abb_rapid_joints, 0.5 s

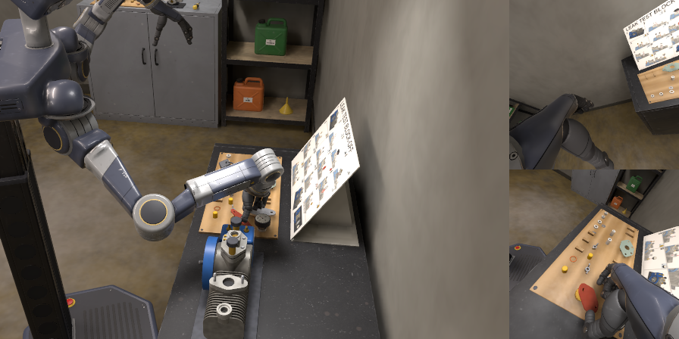R joints 51 65 -66 67 84 -95 -52, 499 -290 36, -27 -12 -96, 36 91 -22, 32, tips 15 14 108, 16 80 109, 6 43 75, -10 40 66, -21 39 60. L joints 71 101 -42 103 91 -103 35, 422 298 359, 0 0 -100, -100 0 0, 96, tips 15 12 123, 21 -106 124, 4 -106 125, -13 -107 122, -28 -104 102. Torso joints 619. Base. Camera 155 -1294 887, 29 79 -55, 95 -32 4
T_ROB_R: MoveAbsJ [50.9,64.8,-66.5,66.5,83.9,-94.7,-52.2], vmax, fine, tool0;
T_ROB_R: g_MoveTo 32.2;
T_ROB_R: Set_thumb [15.2,14.3,107.9];
T_ROB_R: Set_index [15.5,79.7,108.7];
T_ROB_R: Set_middle [5.9,43.4,74.7];
T_ROB_R: Set_ring [-10.1,40.1,65.9];
T_ROB_R: Set_little [-21.1,39.2,59.7];
T_ROB_L: MoveAbsJ [71.1,101.2,-42.3,103.0,90.9,-103.1,34.6], vmax, fine, tool0;
T_ROB_L: g_MoveTo 96.0;
T_ROB_L: Set_thumb [15.1,12.0,123.1];
T_ROB_L: Set_index [21.1,-105.7,124.2];
T_ROB_L: Set_middle [4.0,-106.2,125.3];
T_ROB_L: Set_ring [-12.5,-106.9,121.5];
T_ROB_L: Set_little [-28.1,-104.4,102.2];
Set_torso [619.4];
Set_base [0.0,0.0,0.0];

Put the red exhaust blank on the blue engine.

T_ROB_R: MoveAbsJ [52.3,62.5,-67.0,67.2,82.6,-93.3,-52.6], vmax, fine, tool0;
T_ROB_R: g_MoveTo 32.6;
T_ROB_R: Set_thumb [15.2,14.1,107.9];
T_ROB_R: Set_index [15.2,79.8,108.6];
T_ROB_R: Set_middle [6.0,43.2,75.3];
T_ROB_R: Set_ring [-10.3,40.1,65.8];
T_ROB_R: Set_little [-20.8,39.2,59.8];
Set_base [-0.1,0.0,0.0];
